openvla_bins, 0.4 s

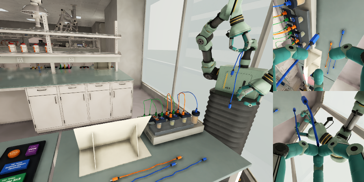R 585 -217 723, 33 94 11, 79 -21 -57, 0, tips 0 -9 133, 6 4 133, -6 3 133. L 586 54 755, -49 68 54, 70 68 -22, 40, tips 0 28 133, 24 -14 133, -25 -14 133. Base. Camera 658, 4 -94 -33

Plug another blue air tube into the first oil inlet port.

128 128 128 128 128 128 23 128 128 128 128 128 128 128 128 128 128 128 128 128 128 128 72 128 128 128 128 128 128 128 128 128 128 128 128
